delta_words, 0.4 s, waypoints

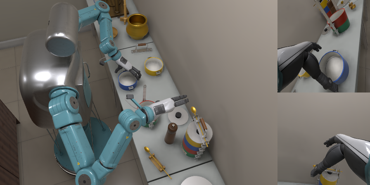R 145 869 540, 44 67 60, 85 -52 -4, 96, tips 15 -12 123, 21 106 124, 4 106 125. L -59 1168 904, 7 100 -3, -92 8 37, 96, tips 14 27 114, 22 -121 115, 4 -121 116. Base. Camera 1247, 1 83 56, 100 -1 0

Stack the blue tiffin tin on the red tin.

L right 1 down 5t501501500i500500500m500500500
